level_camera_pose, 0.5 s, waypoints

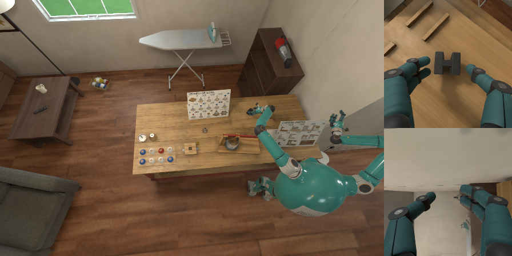R 1160 1082 631, 40 -1 92, 2 100 0, 43, tips 0 -31 146, 12 29 147, -12 29 147. L 635 1420 860, -38 83 41, 73 0 68, 63, tips 0 41 146, 12 -39 147, -12 -39 147. Base. Camera 2351, 1 91 42, 100 -1 0
R790771408540499592502600500043t500500500i500500500m500500500 L659855465462583541573500568063t500500500i500500500m500500500 B500500500

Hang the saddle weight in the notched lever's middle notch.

R790770408540499592502600500043 L657859466462583541573500568045t500491500i500509500m500509500
